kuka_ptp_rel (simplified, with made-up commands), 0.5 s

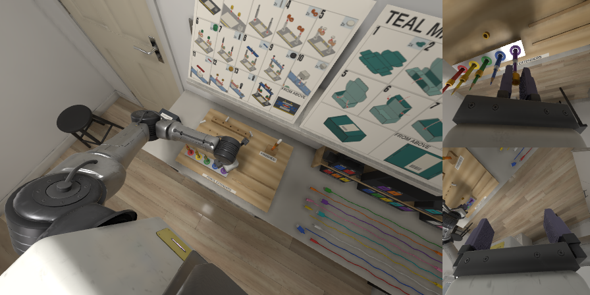R joints 114 73 -72 130 -55 115 -90, 300 -330 596, 0 0 -100, -39 -92 0, 94. L joints 42 36 -71 124 51 -100 56, 354 118 181, 2 -1 -100, -38 -92 0, 16. Torso joints 550. Base. Head 37 69. Camera 205 34 813, 29 22 -93, 60 -80 0

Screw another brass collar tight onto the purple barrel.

L: PTP_REL {A1 -4.35, A2 2.21, A3 -2.41, A4 0.16, A5 -10.65, A6 8.02, A7 -0.74}
L: GRIP(0.4)
